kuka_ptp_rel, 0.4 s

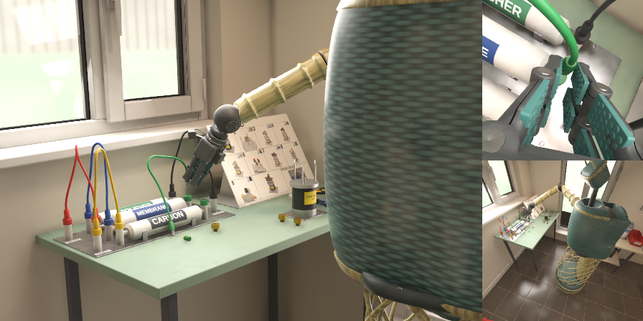R joints 112 62 44 101 65 36 -126, 837 -463 907, 57 0 -82, 1 -100 0, 13. Torso joints 691. Base. Camera -201 1024 1316, 49 -85 -19, -87 -50 -2

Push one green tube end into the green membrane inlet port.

PTP_REL {A1 -0.59, A2 -0.23, A3 -0.13, A4 -0.23, A5 -0.67, A6 -0.51, A7 0.65}
GRIP(0.0)
